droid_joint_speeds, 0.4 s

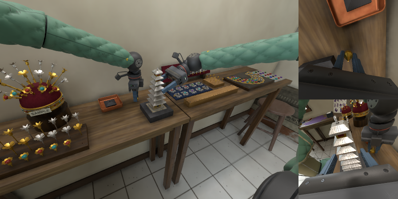R joints -24 113 16 119 -4 53 -95, 614 -317 948, -1 91 -42, 100 1 0, 72. L joints 119 -1 -121 87 -56 64 133, 732 -234 837, 0 0 -100, 87 -48 0, 25. Torso joints 458. Camera 142 -43 1237, 75 -35 -56, -42 -91 0

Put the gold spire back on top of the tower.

[0.36, -0.19, -0.28, -0.23, -0.17, 0.41, 0.10, 0.34, 0.18, 0.05, 0.15, -0.06, 0.15, 0.23, -0.07, 1.00, 0.006]
